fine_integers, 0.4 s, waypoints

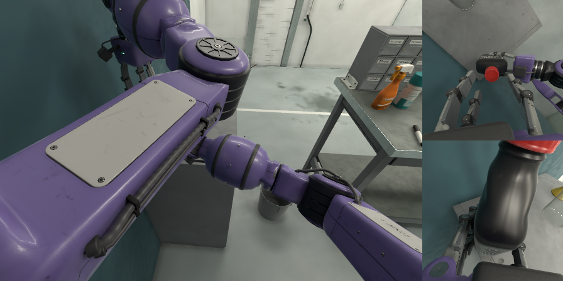R 623 238 976, 59 60 -54, 72 -70 0, 56. L 623 244 1167, 1 -1 -100, -51 -86 0, 70. Camera 105 7 1484, 72 6 -69, 8 -100 0
62260,23788,97602,-22781,-9595,-12441,5614,62257,24445,116738,30268,-8258,147,7041

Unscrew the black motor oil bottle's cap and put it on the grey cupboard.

62290,23788,97592,-22803,-9598,-12448,4630,61768,25135,114728,29658,-10268,26,7007
